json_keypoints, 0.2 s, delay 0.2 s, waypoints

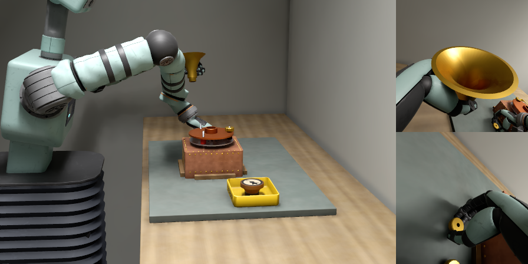R 517 16 871, 0 0 -100, 94 -35 0, 19, tips 13 22 104, 20 54 105, 6 53 105. L 498 304 1078, 0 -95 -31, -100 0 0, 28, tips 12 -19 104, 20 -58 106, 5 -60 105. Base. Camera 349 -1661 1363, 8 97 -25, 100 -9 -1
{"right": {"points": [516.8, 16.0, 990.9, 498.6, 22.9, 870.9, 535.5, 9.2, 871.0], "thumb": [12.9, 21.8, 104.4], "index": [19.5, 54.3, 105.1], "middle": [5.7, 53.2, 105.3]}, "left": {"points": [498.0, 417.8, 1115.2, 474.6, 303.6, 1078.2, 522.1, 303.7, 1078.4], "thumb": [12.3, -19.0, 104.5], "index": [19.9, -58.3, 105.5], "middle": [5.0, -59.9, 105.1]}, "base": [0.0, 0.0, 0.000]}

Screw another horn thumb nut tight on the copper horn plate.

{"right": {"points": [516.5, 16.6, 992.9, 505.3, 20.6, 872.8, 528.8, 11.7, 872.9], "thumb": [13.0, 31.8, 102.4], "index": [19.1, 50.6, 104.2], "middle": [5.5, 47.7, 103.4]}, "left": {"points": [497.7, 417.8, 1115.8, 481.5, 303.7, 1078.5, 514.5, 303.7, 1078.6], "thumb": [13.7, -31.7, 101.1], "index": [19.1, -52.2, 103.8], "middle": [5.6, -53.4, 103.0]}, "base": [-0.2, 0.1, 0.000]}
